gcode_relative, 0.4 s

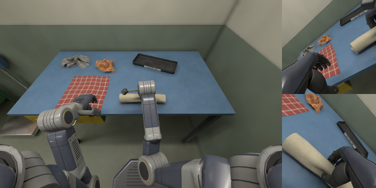R 518 -3 910, 0 -4 -100, 99 11 0, 27, tips 17 26 125, 21 69 126, 4 68 126, -13 65 122, -27 64 109. L 393 249 977, 17 1 -99, -98 -8 -17, 60, tips 15 -9 124, 21 -84 125, 4 -84 125, -13 -85 121, -28 -87 109. Base. Head 0 52. Camera 108 1 1463, 61 0 -79, 0 -100 0

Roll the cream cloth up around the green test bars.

T1 G91 G1 X-10.5 Y-0.2 Z-9.6 A0.0 B0.0 C0.0 S12.3
T2 G91 G1 X0.0 Y0.0 Z0.0 A0.0 B0.0 C0.0 S59.7
